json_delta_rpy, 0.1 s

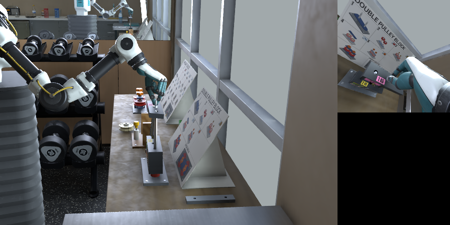R 537 -450 277, -6 -16 -99, 93 -36 0, 0, tips 15 45 123, 17 51 124, 6 45 63, -10 43 56, -22 42 51. Base. Camera 79 -1732 661, 35 89 -30, 93 -36 2

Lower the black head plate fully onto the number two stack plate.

{"arm": {"position": {"x": -0.3, "y": -0.1, "z": -1.6}}}
